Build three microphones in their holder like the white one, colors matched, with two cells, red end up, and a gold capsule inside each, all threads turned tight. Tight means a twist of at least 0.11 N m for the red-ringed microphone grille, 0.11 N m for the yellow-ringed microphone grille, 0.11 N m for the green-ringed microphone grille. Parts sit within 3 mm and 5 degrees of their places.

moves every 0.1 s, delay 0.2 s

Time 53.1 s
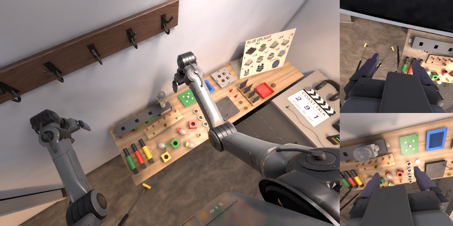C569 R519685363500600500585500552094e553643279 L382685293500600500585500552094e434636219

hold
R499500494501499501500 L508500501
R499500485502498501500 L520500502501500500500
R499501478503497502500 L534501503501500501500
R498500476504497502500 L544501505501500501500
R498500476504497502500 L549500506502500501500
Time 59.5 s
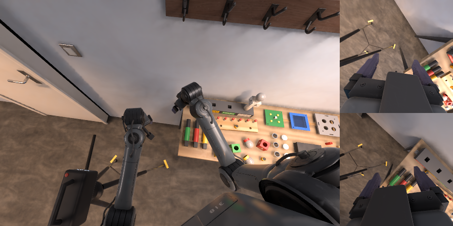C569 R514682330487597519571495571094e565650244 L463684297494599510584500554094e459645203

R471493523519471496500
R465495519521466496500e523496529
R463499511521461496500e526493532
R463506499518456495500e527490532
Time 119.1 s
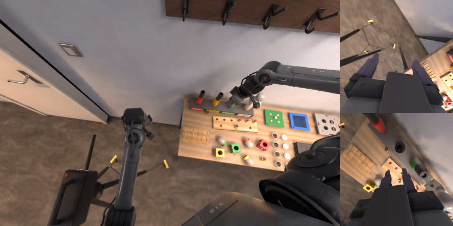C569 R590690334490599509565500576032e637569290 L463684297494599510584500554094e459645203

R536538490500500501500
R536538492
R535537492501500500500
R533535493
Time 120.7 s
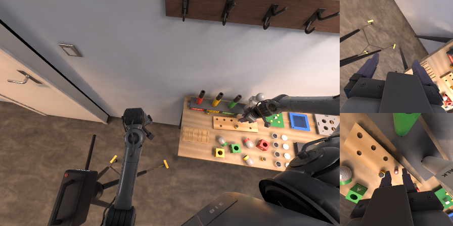C569 R620726325489599510564500576032e636590286 L462683297494599510584500554094e459645203

hold
hold
R500500500500500500479
hold
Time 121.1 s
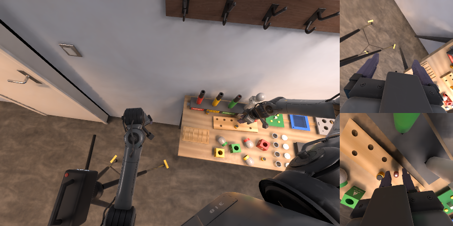C569 R620730325489599510564500576032e635593285 L463683297494599510584500554094e459645203

hold
hold
hold
hold
hold
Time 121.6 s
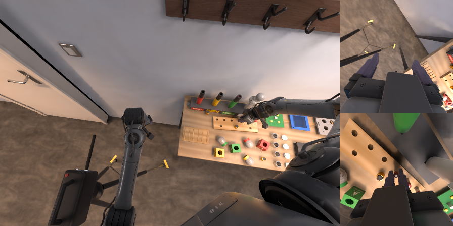C569 R620730325489599510564500576014e635593285 L463683297494599510584500554094e459645203

R500500500500500500497
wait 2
R500486500
R499472501
R497463505
R490460507
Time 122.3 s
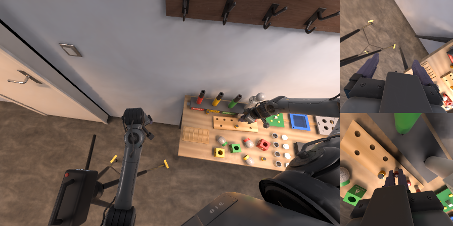C569 R620723325489599510564499576013e637586286 L463683297494599510584500554094e459645203

R480459512
R473459518
R470460520
R470461520
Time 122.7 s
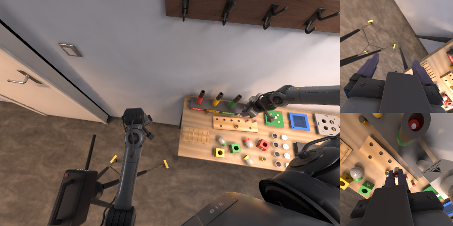C569 R612705330489599510565499576013e638572289 L463683297494599510584500554094e459645203

R469461520
R469461520
R468463521
R466468522
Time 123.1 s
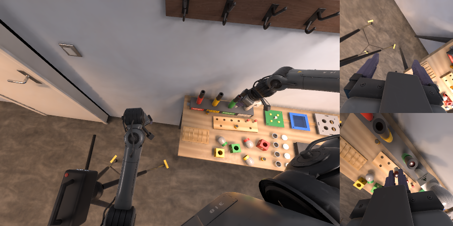C569 R598687339489599510565499576013e638566290 L463683297494599510584500554094e459645203

R462479524
R462490525
R472500518e486532511
R485504510e490516508
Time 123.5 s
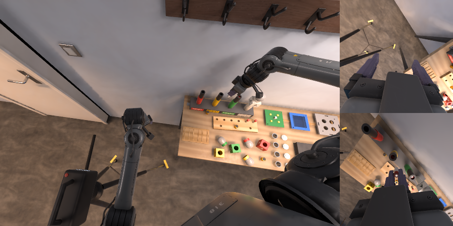C569 R582677349489599510565500576013e634578293 L462683297494599510584500554094e459645203

R494503505e495509503
R497503501
hold
hold
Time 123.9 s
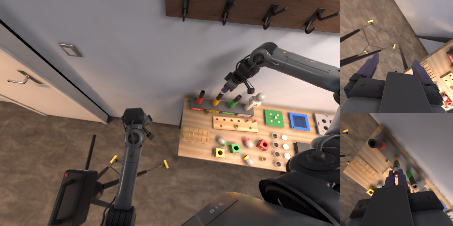C569 R577679352489599510564500576013e631583295 L462683297494599510584500554094e459645203

hold
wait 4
R501504500500500499500
R501507500499500498500
R500508500
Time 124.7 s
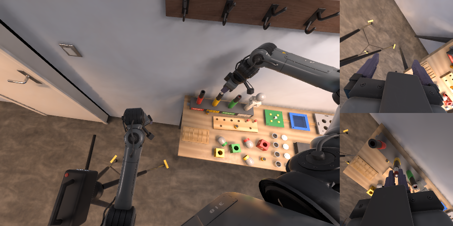C569 R577680352490599510564499576013e631584295 L463684297494599510584500554094e459645203

R500508501
R500512500
R500515499
R501516499
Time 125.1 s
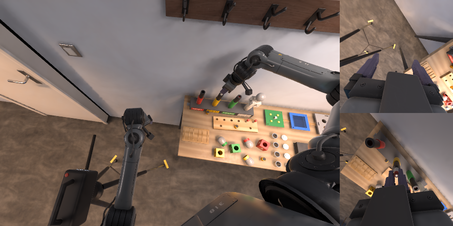C569 R577684352491599509564499576013e629587296 L463684297494599510584500554094e459645203

R500514500
R500508500
hold
hold
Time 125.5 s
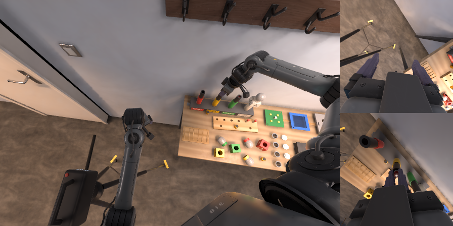C569 R577690352491599509564499576013e628590296 L462684297494599510584500554094e459645203

R500500500
R500500500500500500511
hold
hold
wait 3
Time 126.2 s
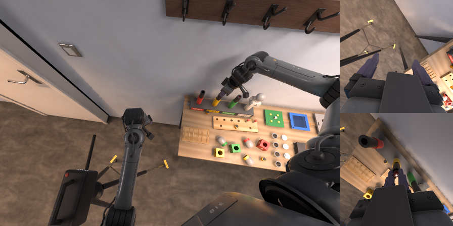C569 R578690352491599509564499576024e628590296 L463684297494599510584500554094e459645203

R501500500500500500508
R506496495500501500500
R514493489500503500500
R526498480500504500500
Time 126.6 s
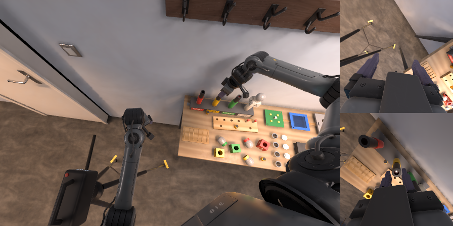C569 R578690352491599509565499576032e629588295 L462684297494599510584500554094e459645203

R535506473500505501500
R540510469500506501500
R540509468500507500500
R539509468500507500500
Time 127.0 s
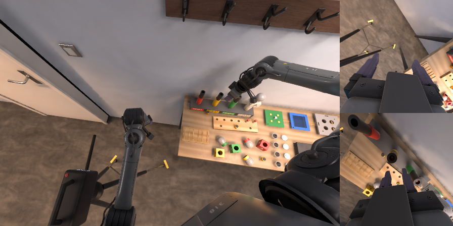C569 R591690342491599510570499572032e637573291 L463684297494599510584500554094e459645203

R540510469501507501500
R540509469501506501500
R540509469500506501500
R539511471500507500500
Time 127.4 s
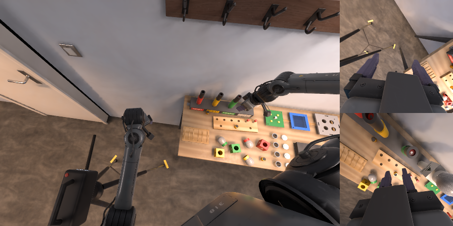C569 R609694328492599511577499564032e638559289 L463684297494599510584500554094e459645203

R539515474500507500500
R533526486500507501500
R525536501501508501500
R514541514501508500500
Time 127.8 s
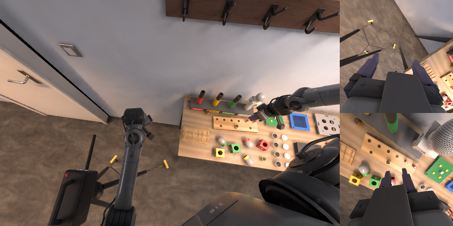C569 R626700316492599512583500555032e638560288 L463684297494599510584500554094e459645203

R506539520500506500500
R502531517500504500500
R501522510
R500512504500501499500
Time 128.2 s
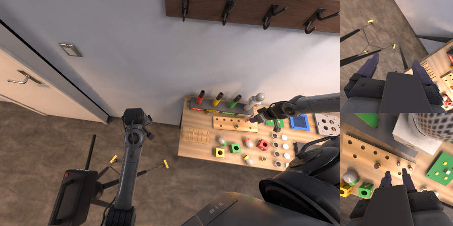C569 R632718322492599513588501547032e638579287 L462684297494599510584500554094e459645203

hold
hold
hold
R500508500
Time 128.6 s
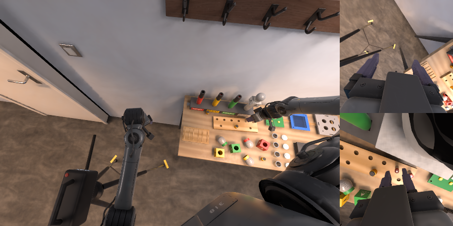C569 R632722324493599513589500545032e638583286 L463684297494599510584500554094e459645203

R501515500
R500517500
R500515501
R500509500
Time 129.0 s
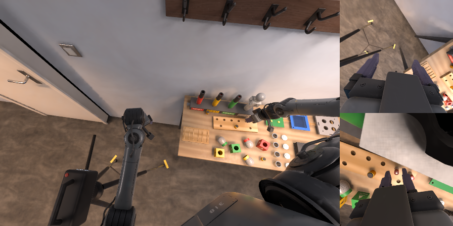C569 R632727324493599513589500545032e637588285 L463684297494599510584500554094e459645203

hold
R501500500
R500500500500500500479
hold
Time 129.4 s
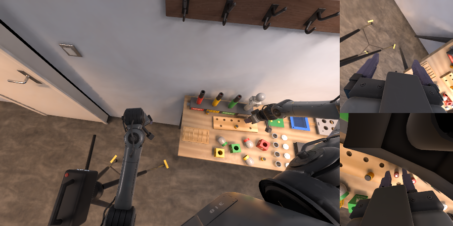C569 R632730324493599513589500545032e636591285 L463684297494599510584500554094e459645203

hold
hold
hold
hold
R500500500500500500497
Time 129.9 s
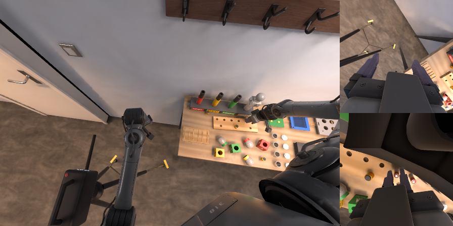C569 R632730324493599513589500545014e636591285 L463684297494599510584500554094e459645203

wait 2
R500487500
R500474500
R500464501
R496460500
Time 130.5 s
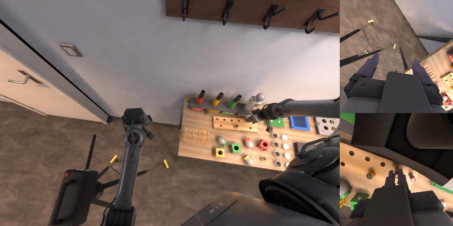C569 R632724324494599513589500545013e638585286 L463684297494599510584500554094e459645203

R488460497500498500500
R478464494500497500500
R465471492500496501500
R456477490500495501500
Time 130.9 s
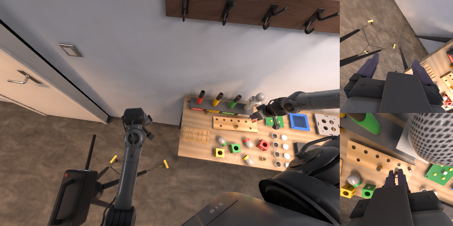C569 R627707322494599513588499547013e639566288 L463684297494599510584500554094e459645203

R453481489500495500500
R452482490500494500500
R451482495499494500500
R451482501499494500500
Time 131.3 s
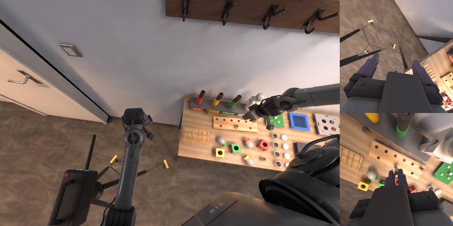C569 R606697318492599513584500554013e638560289 L463684297494599510584500554094e459645203

R452482509500493500500
R454483515500493500500
R456485523500494500500
R459486530500494500500
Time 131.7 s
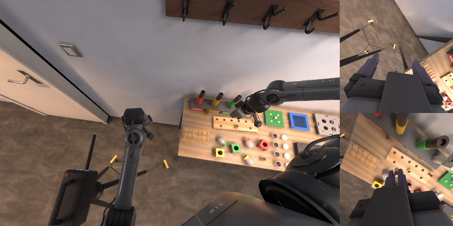C569 R585689321491599512578500563013e638566290 L463684297494599510584500554094e459645203

R463487535499494500500
R466489537500494500500
R467489538500495500500e476538516
R467489539500495500500e470533520
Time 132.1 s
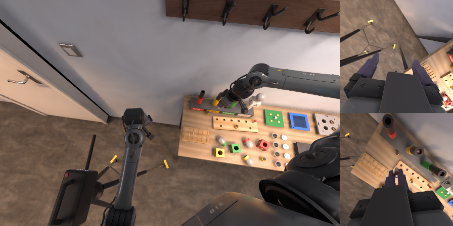C569 R568683335490599511572500570013e632584293 L463684297494599510584500554094e459645203

R468489538500495500500
R471491533500495500500
R480496523500496500500
R489501513e485503510
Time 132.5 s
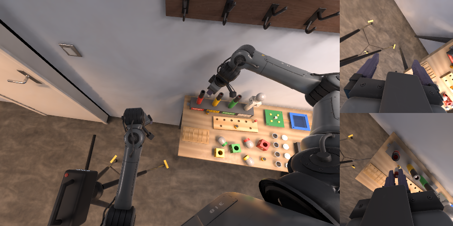C569 R553678352488599510566500575013e618596302 L462683297494599510584500554094e459645203

R495502506e493498506
R498501504501500500500e498497503
hold
hold
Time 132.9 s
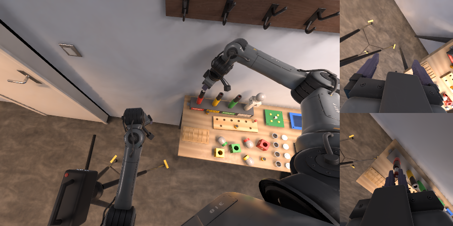C569 R550679356488599510565500576013e614597305 L462683297494599510584500554094e459645203

hold
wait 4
R500503500499500499500
R499507500498500498500
R499508500
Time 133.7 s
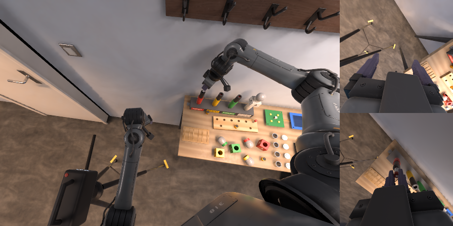C569 R550679356489599510565500576013e614597305 L463683297494599510584500554094e459645203

R500509500
R501512500
R500515500
R499516500
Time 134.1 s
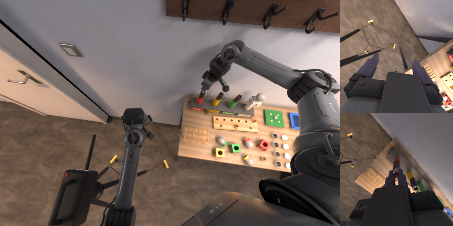C569 R550683356490599508565500576013e612599305 L463683297494599510584500554094e459645203

R500515500
R501509500
hold
hold
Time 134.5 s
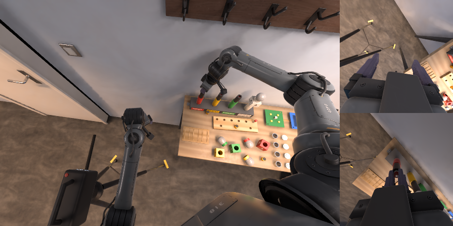C569 R550689356490599508565500576013e611601305 L463683297494599510584500554094e459645203

hold
R500500500500500500511
hold
hold
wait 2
